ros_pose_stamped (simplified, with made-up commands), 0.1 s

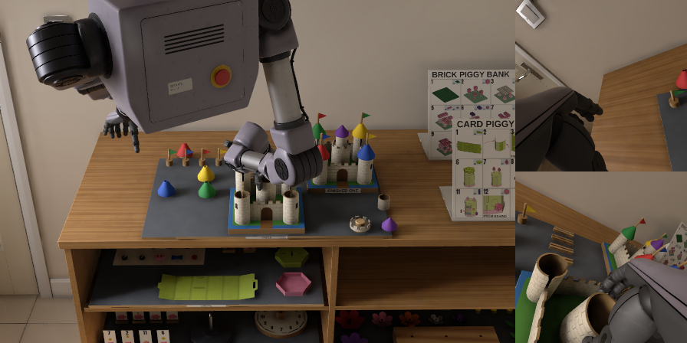R 288 -381 122, 0 1 -100, 48 -87 -1, 51, tips 15 14 124, 23 79 125, 5 80 125, -12 43 56, -28 40 51. L 615 -95 184, 0 0 -100, -100 0 0, 96, tips 15 12 123, 26 -105 124, 5 -106 125, -16 -106 122, -40 -102 103. Base. Camera -1261 559 1251, 74 -43 -52, -51 -86 -1
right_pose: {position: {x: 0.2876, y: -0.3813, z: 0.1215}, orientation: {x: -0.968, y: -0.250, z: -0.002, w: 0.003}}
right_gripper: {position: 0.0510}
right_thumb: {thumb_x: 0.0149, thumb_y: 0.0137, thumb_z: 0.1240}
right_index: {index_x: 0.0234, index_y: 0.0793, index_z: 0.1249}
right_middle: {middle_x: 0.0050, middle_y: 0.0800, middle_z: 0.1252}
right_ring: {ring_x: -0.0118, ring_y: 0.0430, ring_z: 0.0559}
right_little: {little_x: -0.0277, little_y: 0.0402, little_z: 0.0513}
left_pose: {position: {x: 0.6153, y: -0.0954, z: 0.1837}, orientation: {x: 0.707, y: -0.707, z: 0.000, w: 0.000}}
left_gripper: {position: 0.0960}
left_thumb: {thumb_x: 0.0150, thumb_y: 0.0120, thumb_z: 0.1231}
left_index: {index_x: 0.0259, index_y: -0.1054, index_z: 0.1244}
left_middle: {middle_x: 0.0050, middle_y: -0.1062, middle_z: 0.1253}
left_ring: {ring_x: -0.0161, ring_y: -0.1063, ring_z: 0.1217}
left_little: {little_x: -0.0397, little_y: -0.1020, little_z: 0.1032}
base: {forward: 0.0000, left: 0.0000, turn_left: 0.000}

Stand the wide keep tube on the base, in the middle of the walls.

right_pose: {position: {x: 0.2874, y: -0.3817, z: 0.1208}, orientation: {x: -0.968, y: -0.250, z: 0.001, w: 0.000}}
right_gripper: {position: 0.0360}
right_thumb: {thumb_x: 0.0154, thumb_y: 0.0236, thumb_z: 0.1230}
right_index: {index_x: 0.0235, index_y: 0.0747, index_z: 0.1244}
right_middle: {middle_x: 0.0050, middle_y: 0.0751, middle_z: 0.1243}
right_ring: {ring_x: -0.0117, ring_y: 0.0432, ring_z: 0.0557}
right_little: {little_x: -0.0275, little_y: 0.0403, little_z: 0.0512}
left_pose: {position: {x: 0.6152, y: -0.0953, z: 0.1836}, orientation: {x: 0.707, y: -0.707, z: 0.000, w: 0.000}}
